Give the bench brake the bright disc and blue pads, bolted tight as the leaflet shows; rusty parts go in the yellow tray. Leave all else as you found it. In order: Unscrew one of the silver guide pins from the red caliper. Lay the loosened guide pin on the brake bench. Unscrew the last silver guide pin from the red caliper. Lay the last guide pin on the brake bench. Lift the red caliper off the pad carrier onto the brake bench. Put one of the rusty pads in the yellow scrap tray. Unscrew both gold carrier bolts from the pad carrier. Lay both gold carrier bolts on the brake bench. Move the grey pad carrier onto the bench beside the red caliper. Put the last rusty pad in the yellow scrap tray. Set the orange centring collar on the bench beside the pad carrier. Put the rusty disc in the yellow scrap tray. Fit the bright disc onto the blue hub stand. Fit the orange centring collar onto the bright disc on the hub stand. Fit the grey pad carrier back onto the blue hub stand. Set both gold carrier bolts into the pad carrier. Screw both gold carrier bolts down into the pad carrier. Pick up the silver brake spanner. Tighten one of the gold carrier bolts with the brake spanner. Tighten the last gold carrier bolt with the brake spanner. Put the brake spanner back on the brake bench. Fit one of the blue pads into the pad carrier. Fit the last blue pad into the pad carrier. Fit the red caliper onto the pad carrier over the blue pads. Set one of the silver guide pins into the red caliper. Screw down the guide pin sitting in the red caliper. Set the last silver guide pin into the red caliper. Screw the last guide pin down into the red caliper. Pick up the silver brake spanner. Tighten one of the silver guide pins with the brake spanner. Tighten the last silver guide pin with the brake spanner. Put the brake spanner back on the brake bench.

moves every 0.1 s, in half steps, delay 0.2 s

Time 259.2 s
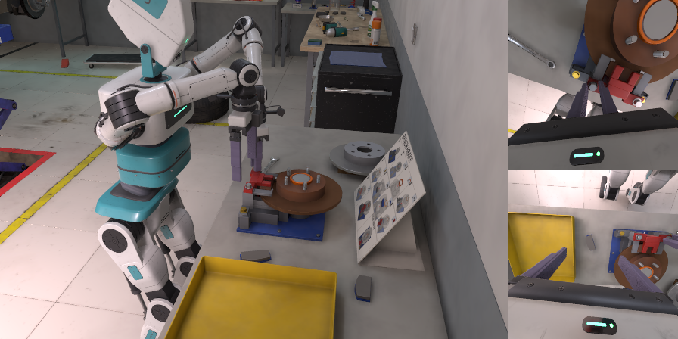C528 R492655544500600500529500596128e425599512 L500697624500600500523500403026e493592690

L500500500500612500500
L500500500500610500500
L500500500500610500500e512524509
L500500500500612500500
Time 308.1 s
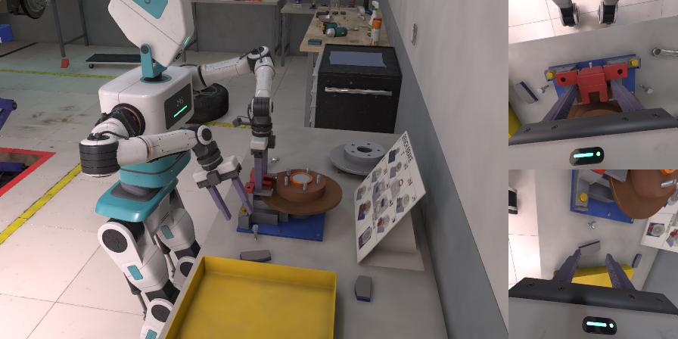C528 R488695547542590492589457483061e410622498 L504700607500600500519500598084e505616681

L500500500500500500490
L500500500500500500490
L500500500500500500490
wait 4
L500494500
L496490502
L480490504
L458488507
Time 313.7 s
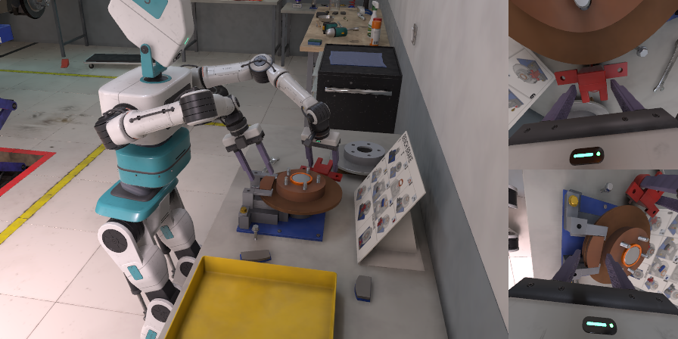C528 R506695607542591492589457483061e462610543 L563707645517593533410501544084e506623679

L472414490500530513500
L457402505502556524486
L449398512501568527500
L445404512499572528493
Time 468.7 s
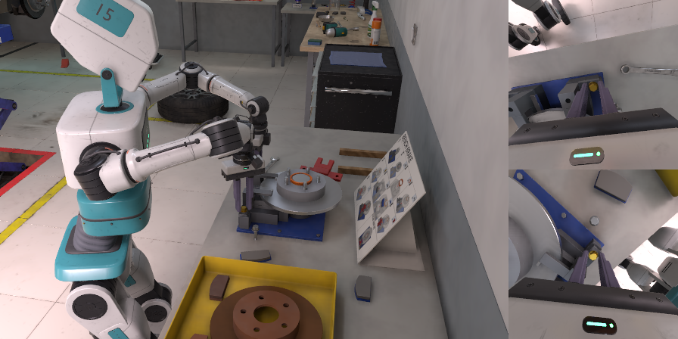C528 R490711580500600501408500462025e479617510 L501712638500600500521500598026e441630680

R500502500499384498500 L500498500500386500500e501488497
R500500500500384500500 L500500500500384500500
R500500500500384500500 L502500499500384500500
R500500500500384500500 L500500500500384500500
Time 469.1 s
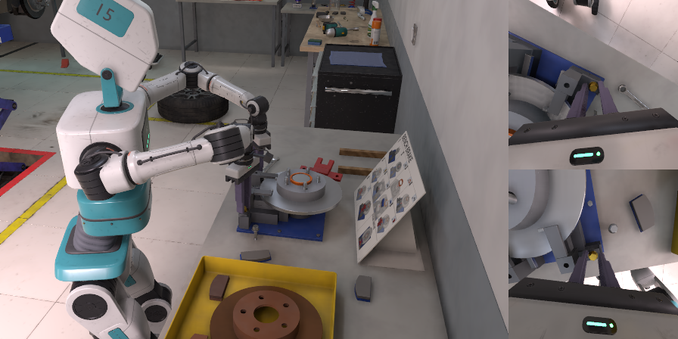C528 R490711580500600500458500409025e480621509 L501711638500600500450500587026e441629680

R500500500500384500500 L501500502500384500500
R500500500500384500500 L500500500500384500500e501490497
R500500500500384500500 L500500500500384500500
R500500500500386500500 L500500500500386500500
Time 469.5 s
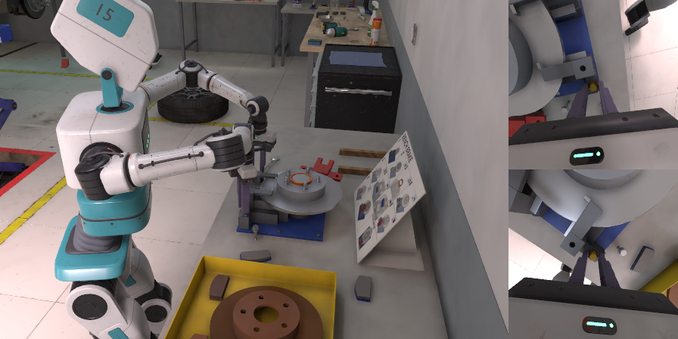C528 R490711580500600500542500409025e481624508 L501711638500600500401500517026e441628679

R500500500500386500500e501504497 L500500500500386500500
R500500500500384500500 L500500500500384500500
R500500500500384500500 L500500500500384500500
R500500500500384500500 L500500500500384500500e499490498
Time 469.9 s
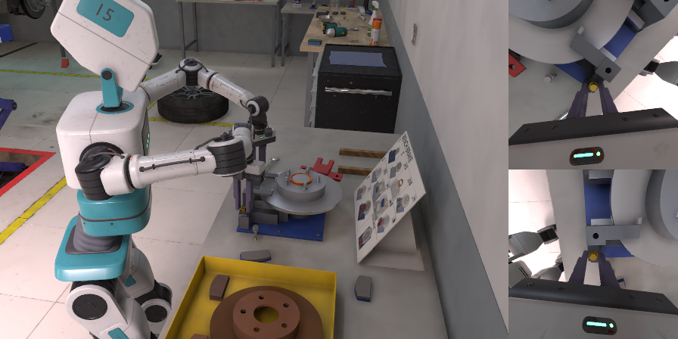C528 R490711580500600500596500473025e482627507 L501711638500600500423500436026e441626679

R500500500500384500500 L500498500500384500500
R500500500500384500500 L500500500500384500500
R500500500500384500500 L500500500500384500500e503486494
R500500500500384500500 L500500500500384500500
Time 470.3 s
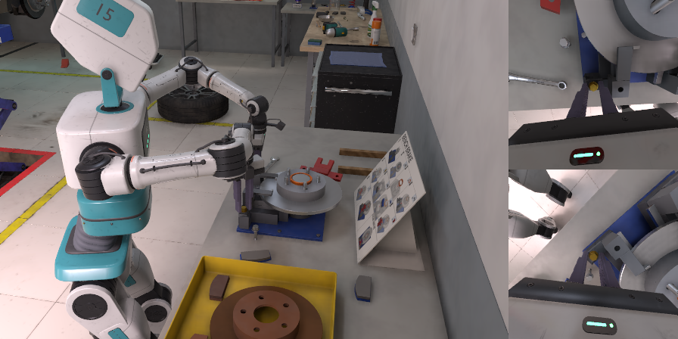C528 R490711580500600500588500548025e482629507 L501711638500600500489500401026e441624679

R500500500500384500500 L500498500500384500500
R500500500500384500500 L500500500500384500500
R500500500500384500500 L500500500500386500500
R500500500500386500500e501500502 L500500500501386502500e504486491
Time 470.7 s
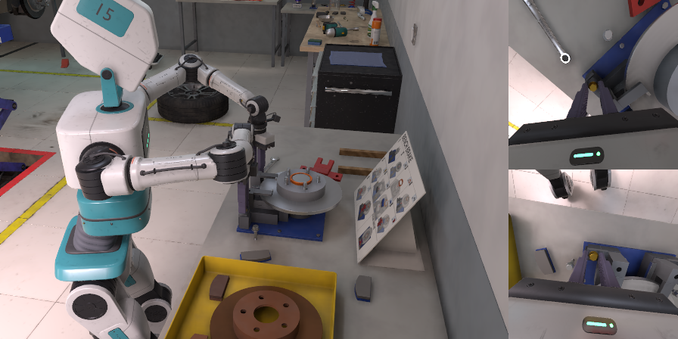C528 R490711580500600500509500600025e482631506 L501711638500600500577500436026e441622678

R500500500499388498474 L500500500501388502474
R500500500499424498500 L500500500500422500500
R500500500500470500500 L500500500500468500500
R502500499500494500500 L500500500
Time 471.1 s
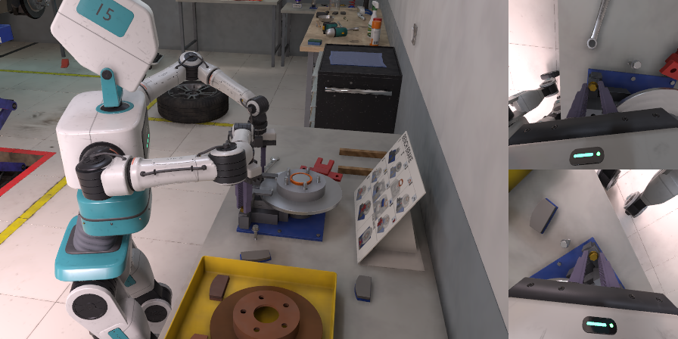C528 R490711580500600500430500572025e483632506 L501711638500600500599500516026e442620676

hold
hold
R500500500500504500500 L500500500500504500500
R500500500500540500500 L500500500500540500500
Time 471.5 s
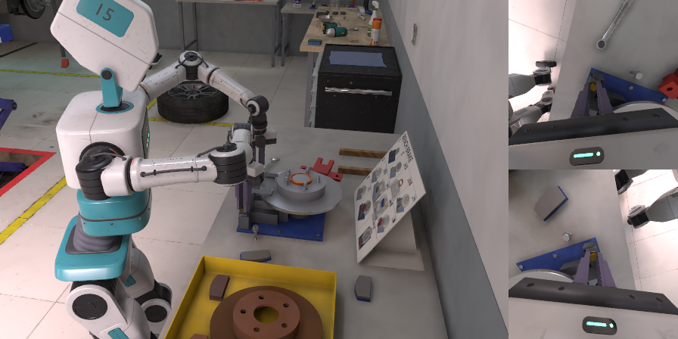C528 R490711580500600501421500561015e483632506 L501711638500600500595500530016e442619676

R500500500500586500500 L500500500500586500500
R502500499500610500500 L500500500500610500500
R502500499500614500500 L500500500500614500500e497506504
R502500499500616500500 L500500500500616500500
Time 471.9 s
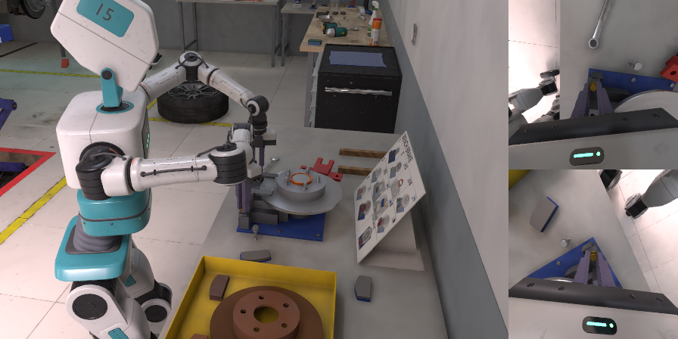C528 R490711580500600500436500577015e483632506 L501711638500600500600500509016e442621677

R502500499500616500500e498486505 L500500500500616500500
R502500499500616500500 L500500500500616500500
R502500499500616500500 L500500500500616500500
R501500497500616500500 L500500500500616500500e497504504
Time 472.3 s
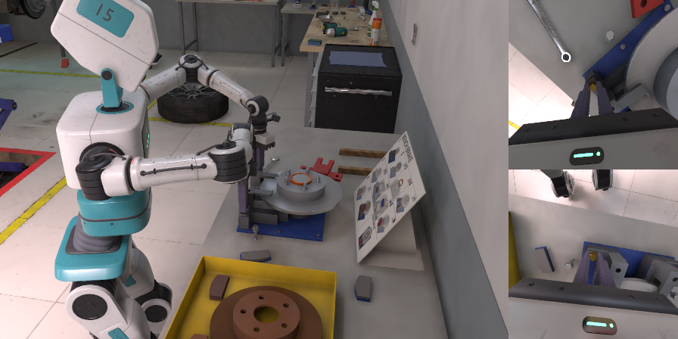C528 R490711580500600500527500596015e482630507 L501711638500600500563500423016e441623678

R501500497500616500500 L500500500500616500500
R501500497500616500500 L500500500500616500500
R501500497500616500500 L500500500500614500500
R501500497500616500500 L500500500500614500500
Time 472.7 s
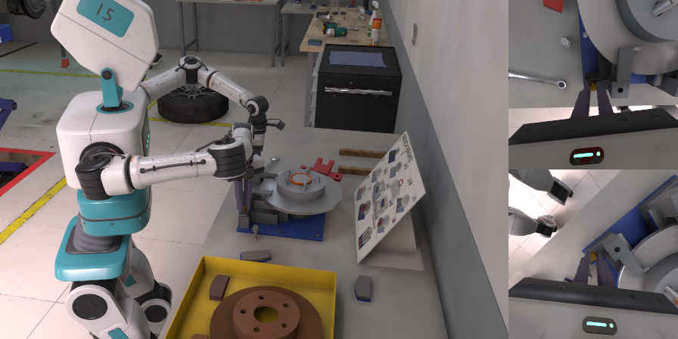C528 R490711580500600500591500541015e482629507 L501711638500600500481500402016e441624678

R501500497500616500500e497484504 L500500500500616500500e499506503
R499500498500616500500 L500500500500616500500
R499500498500616500500 L500500500500616500500
R499500498500616500500 L500500500500616500500e502504499
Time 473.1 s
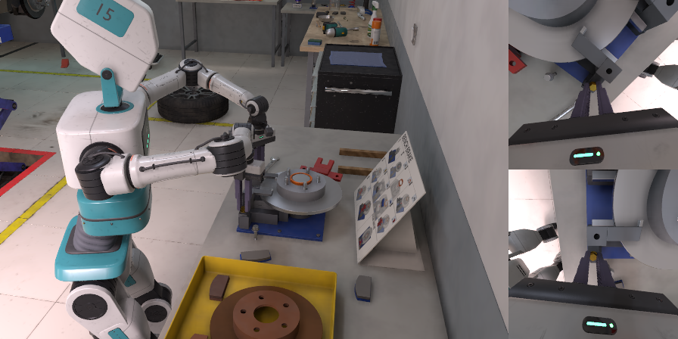C528 R490711580500600500590500457015e482626507 L501711638500600500413500451016e441627679

R499500498500616500500 L500500500500616500500
R499500498500616500500 L500500500500616500500
R499500498500616500500e496480505 L500500500500616500500
R499500498500616500500 L500500500500616500500
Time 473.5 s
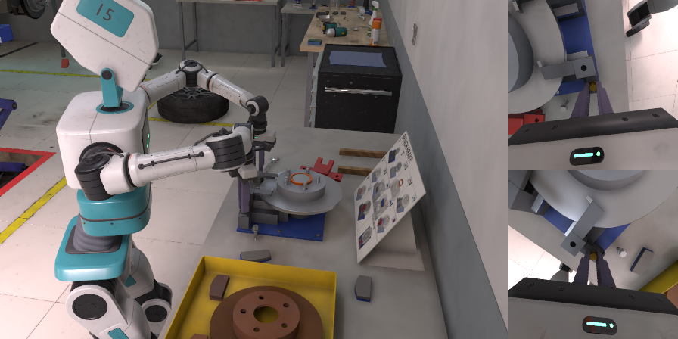C528 R490711580500600500524500403015e481624508 L501711638500600500406500535016e441628680

R499500498500614500500 L500500500500616500500e502502499
R500500500500614500500 L500500500500616500500
R500500500500612500500 L500500500500612500500
R500500500500578500500 L500500500500576500500
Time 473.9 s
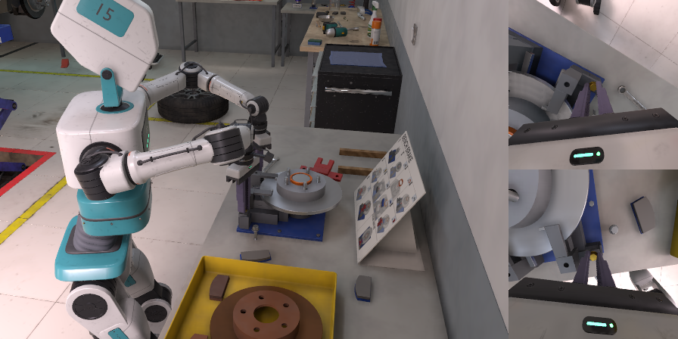C528 R490711580500600500442500419015e480620509 L501711638500600500467500594016e441629680

R500500500500532500500 L500500500500532500500
hold
hold
R500500500500500500510 L500500500500498500510
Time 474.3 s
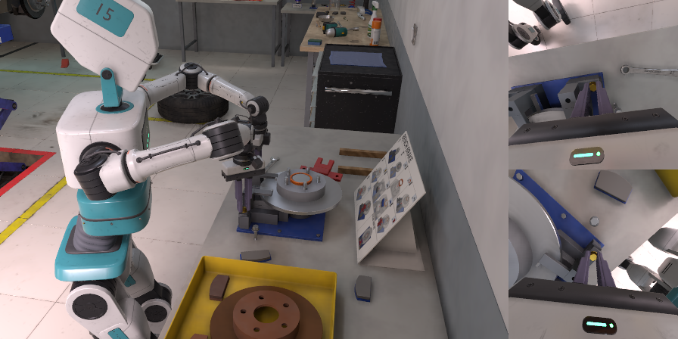C528 R490712580500600500407500463015e480618510 L501711638500600500522500598016e441630680

hold
hold
hold
hold
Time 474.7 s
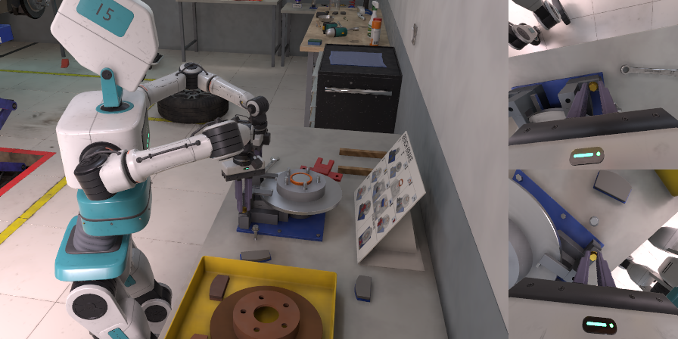C528 R490712580500600500407500463015e480618510 L501711638500600500522500598026e441630680

hold
R500500500500496500500 L500500500500498500500
R500500500500460500500 L500500500500462500500
R500500500500414500500 L500500500500416500500e503490496
R500500500500390500500 L500500500500390500500
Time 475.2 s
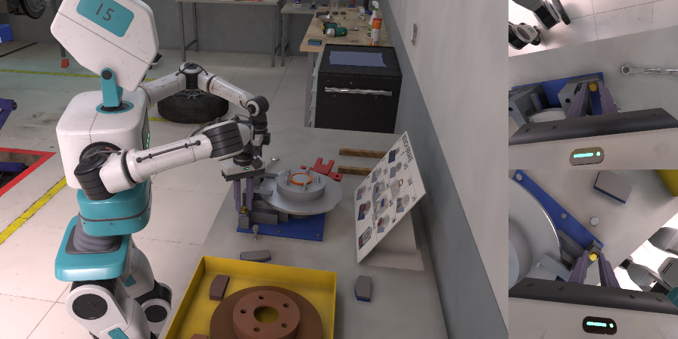C528 R490712580500600500407500462025e480618510 L501711638500600500522500598026e441630680

R500500500500386500500 L500500500500384500500
R500500500500386500500 L500500500500384500500
R500500500500384500500e503510496 L500500500500384500500e501492497
R500500500500384500500 L500500500500384500500
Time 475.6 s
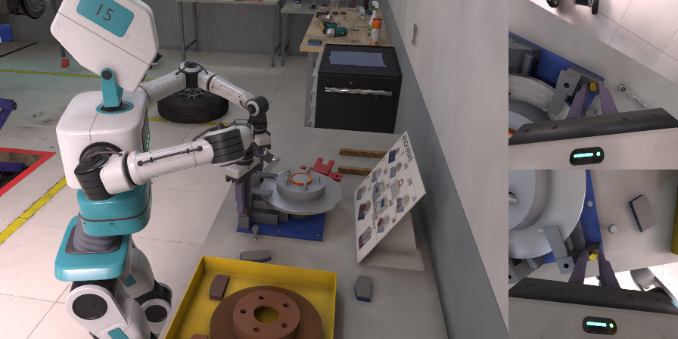C528 R490711580500600500448500415025e481621509 L501711638500600500460500592026e441629680

R500500500500384500500 L500500500500384500500
R500500500500384500500 L500500500500384500500
R500500500500384500500 L502500499500384500500e501490497
R500500500500384500500 L500500500500386500500
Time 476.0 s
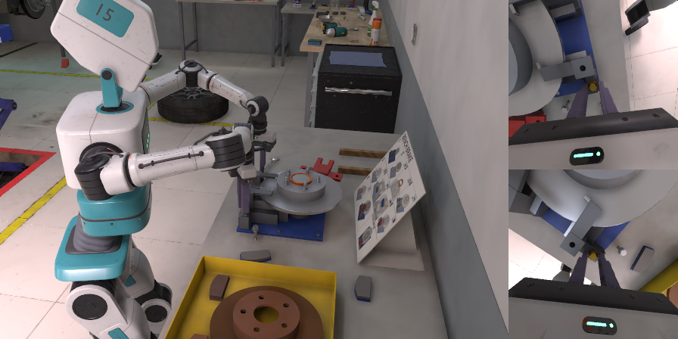C528 R490711580500600500542500409025e481624508 L501711638500600500401500517026e441628679

R500500500500384500500 L500500500500386500500
R500500500500384500500 L500500500500384500500
R500502500500384500500 L500500500499384498500e499488498
R500500500500384500500 L500500500500384500500
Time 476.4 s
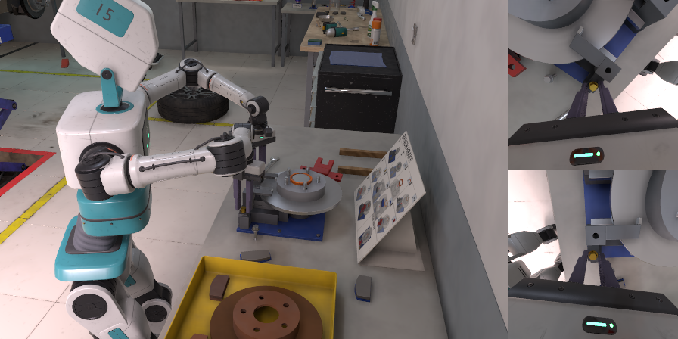C528 R490711580500600500597500474025e482627507 L501711638500600500423500436026e441626679

R500498500500386500500 L500498500500384500500
R500500500498386501500e500502500 L500500500500384500500
R500502500498384501500 L500500500500384500500
R500500500500384500500 L500500500500384500500e502486495
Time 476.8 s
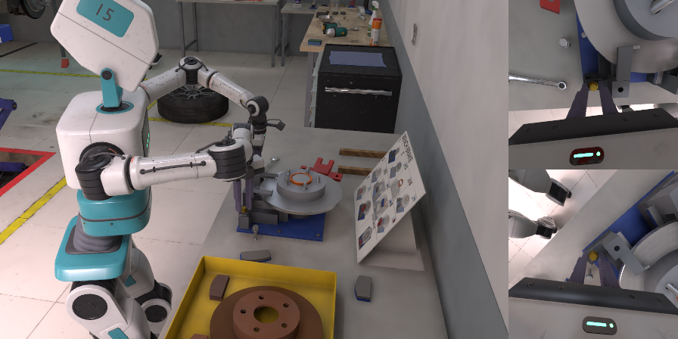C528 R490711580500600500582500557025e482630506 L501711638500600500500500400026e441625679

R500500500500384500500 L500500500500384500500
R500500500500384500500 L500500500500386500500
R500500500500384500500 L500500500500386500500
R500500500500384500500 L500500500500384500500
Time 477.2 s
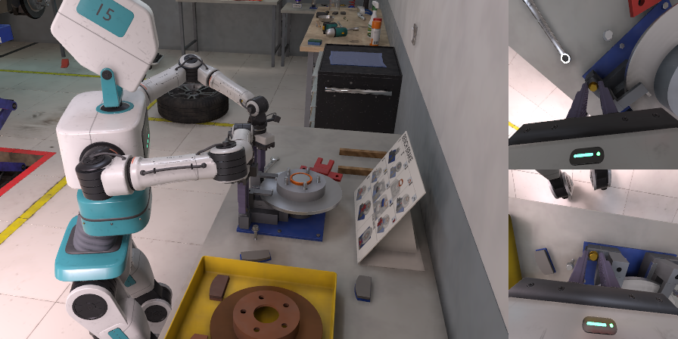C528 R490711580500600500509500600025e482631506 L501711638500600500577500436026e441622678

R500500500500388500474 L499500498500386500474e504484491
R500500500500424500500 L500500500500424500500
R500500500500470500500 L500500500500470500500
hold
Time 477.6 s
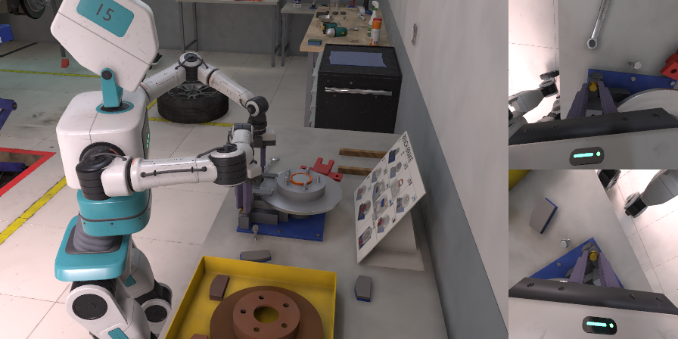C528 R490711580500600500430500572025e483633506 L501712638500600500599499517026e441620677

hold
hold
R502500499499502498500 L500500500500504500500
R502500499499538498500 L500500500500538500500
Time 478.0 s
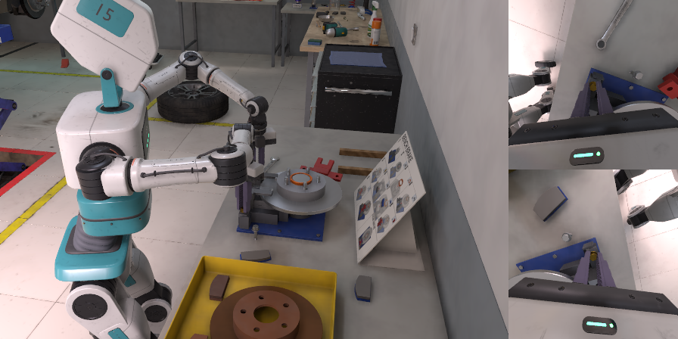C528 R490711580500600500421500562015e483633506 L501711638500600500596500530016e441619677

R502500499500586500500e499488503 L500500500500584500500
R502500499500610500500 L500500500500610500500
R502500499500614500500 L500500500500616500500
R502500499500616500500 L500500500500616500500
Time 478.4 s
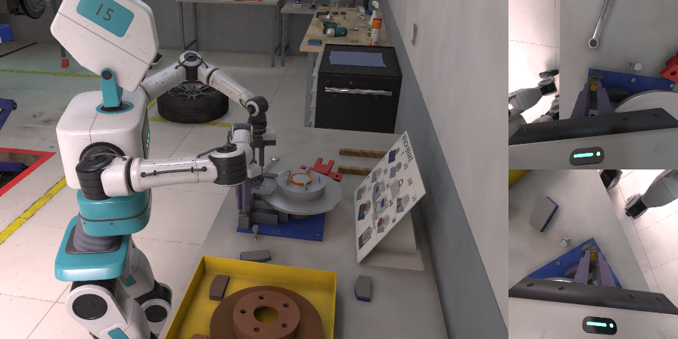C528 R490711580500600500444500583015e483632506 L501711638500600500600500499016e441620677

R502500499500616500500 L500500500500616500500
R502500499500616500500 L500500500500616500500e500502500
R502500499500616500500 L500500500500616500500
R501500497500616500500e498486505 L500500500502616499500
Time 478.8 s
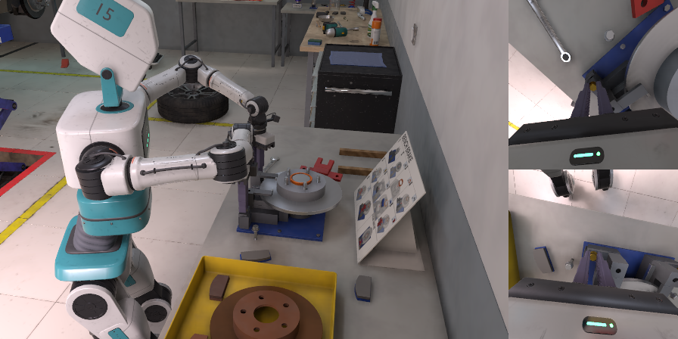C528 R490712580500600500527500596015e482631506 L501711638500600500563500423016e441624678

R501500497500616500500 L500500500500616500500
R501500497500616500500 L500500500500616500500
R501500497500616500500 L500500500500614500500
R501500497500618500500 L500500500500614500500
